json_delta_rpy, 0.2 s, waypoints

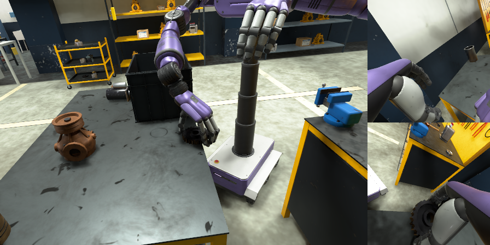R 804 69 936, 5 -14 -99, -27 95 -15, 141, tips 26 2 218, 36 176 220, 7 163 219, -22 163 213, -48 156 191. L 761 288 1349, 38 -6 -92, -90 -27 -35, 90, tips 27 -24 218, 37 -140 219, 7 -140 220, -22 -141 213, -48 -145 192. Camera 1525 625 1539, -65 -57 -50, -63 77 -7

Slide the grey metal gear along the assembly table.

{"right": {"position": {"x": -0.1, "y": 0.6, "z": 0.1}, "rotation": {"roll": 0.0, "pitch": 0.0, "yaw": 0.1}, "grip": 0.82, "thumb": {"thumb_x": 0.0, "thumb_y": 5.0, "thumb_z": 0.0}, "index": {"index_x": 0.0, "index_y": 3.0, "index_z": -1.0}, "middle": {"middle_x": 0.0, "middle_y": -1.0, "middle_z": 0.0}, "ring": {"ring_x": 0.0, "ring_y": 5.0, "ring_z": 0.0}, "little": {"little_x": 0.0, "little_y": 12.0, "little_z": -5.0}}, "left": {"position": {"x": 0.0, "y": 0.3, "z": -0.1}, "thumb": {"thumb_x": 0.0, "thumb_y": 0.1, "thumb_z": 0.0}, "index": {"index_x": 0.0, "index_y": -0.1, "index_z": 0.0}, "middle": {"middle_x": 0.0, "middle_y": 0.1, "middle_z": 0.0}, "ring": {"ring_x": 0.0, "ring_y": -0.1, "ring_z": 0.0}, "little": {"little_x": 0.0, "little_y": 0.9, "little_z": -0.2}}}
